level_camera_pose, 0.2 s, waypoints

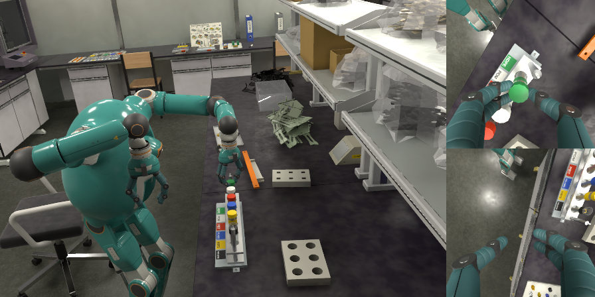R -268 602 990, 0 100 0, 97 0 26, 42, tips 0 -30 146, 12 29 146, -12 29 147. L -31 758 1340, -3 100 -3, 83 4 56, 21, tips 0 19 144, 12 -20 146, -12 -20 146. Base. Camera 1702, -3 42 91, 100 8 0
R433650498500600500597500526042t500500500i500500500m500500500 L492689585497600497583504556021t500500500i500500500m500500500 B500500500

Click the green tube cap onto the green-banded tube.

R433650498501600500597499526042t500501500i500501500 L492689585498600498583503556007t500495498i500504499m500504499
